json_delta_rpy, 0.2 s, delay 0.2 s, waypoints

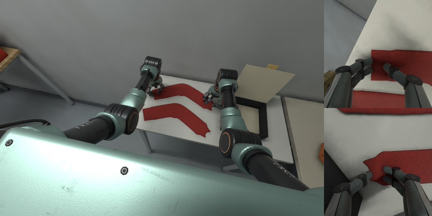R 585 -182 18, 0 0 -100, 49 87 0, 23, tips 0 -21 145, 12 19 146, -12 19 146. L 589 158 17, 1 0 -100, 46 -89 0, 23, tips 0 21 145, 12 -20 146, -12 -20 146. Base. Head 12 62. Camera 116 14 735, 46 10 -88, 21 -98 0

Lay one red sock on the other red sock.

{"right": {"position": {"x": -1.9, "y": -0.4, "z": -4.0}, "rotation": {"roll": -0.1, "pitch": 0.0, "yaw": 0.1}, "thumb": {"thumb_x": 0.0, "thumb_y": -0.1, "thumb_z": -0.4}, "index": {"index_x": 0.0, "index_y": 1.0, "index_z": 0.1}, "middle": {"middle_x": 0.0, "middle_y": 1.0, "middle_z": 0.0}}, "left": {"position": {"x": 0.4, "y": -0.3, "z": -3.8}, "rotation": {"roll": 0.1, "pitch": 0.3, "yaw": 0.0}, "grip": 0.17, "thumb": {"thumb_x": 0.0, "thumb_y": -1.2, "thumb_z": 0.9}, "index": {"index_x": 0.0, "index_y": 2.0, "index_z": 0.0}, "middle": {"middle_x": 0.0, "middle_y": 2.0, "middle_z": 0.0}}, "base": {"forward": 0.2, "left": 0.3, "turn_left": 0.0}}
